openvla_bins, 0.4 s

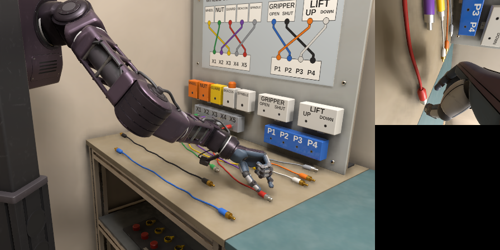R 194 154 831, 38 80 -46, 86 -14 49, 17, tips 13 19 104, 13 60 105, 5 36 62, -8 34 56, -18 33 50. Base. Camera 408, 1 -96 -28

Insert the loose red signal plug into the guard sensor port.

128 142 130 127 125 128 54 128 128 128 128 128 128 128 128 128 128 128 128 128 128 128 128 128 128
